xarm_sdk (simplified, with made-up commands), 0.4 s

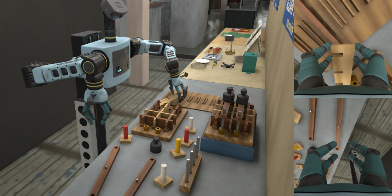R 272 -499 217, 0 0 -100, -94 -34 0, 28, tips 19 -22 131, 19 22 131, -19 22 131, -19 -22 131. L 394 234 63, 18 18 -97, 74 -67 1, 53, tips 19 34 131, 19 -35 132, -19 -35 132, -19 34 131. Base. Camera 797 -1253 693, -36 85 -39, 92 39 0
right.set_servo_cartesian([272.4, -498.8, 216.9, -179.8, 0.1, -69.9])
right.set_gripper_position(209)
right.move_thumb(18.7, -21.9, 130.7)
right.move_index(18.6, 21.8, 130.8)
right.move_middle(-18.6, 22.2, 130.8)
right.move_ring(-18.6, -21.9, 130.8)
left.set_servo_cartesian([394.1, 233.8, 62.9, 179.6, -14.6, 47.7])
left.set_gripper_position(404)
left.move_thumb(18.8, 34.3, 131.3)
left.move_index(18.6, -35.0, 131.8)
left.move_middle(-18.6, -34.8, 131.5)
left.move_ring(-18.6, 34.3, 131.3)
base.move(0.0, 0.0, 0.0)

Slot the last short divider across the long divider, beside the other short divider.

right.set_servo_cartesian([272.4, -498.7, 217.0, -179.8, 0.0, -69.9])
right.move_thumb(18.7, -22.2, 130.7)
right.move_index(18.6, 21.6, 130.8)
right.move_middle(-18.6, 22.0, 130.7)
right.move_ring(-18.6, -22.0, 130.8)
left.set_servo_cartesian([394.1, 233.2, 69.0, 179.6, -14.6, 47.7])
left.set_gripper_position(262)
left.move_thumb(18.8, 8.7, 123.5)
left.move_index(18.6, 2.7, 118.5)
left.move_middle(-18.6, 2.4, 118.4)
left.move_ring(-18.6, -3.2, 118.2)
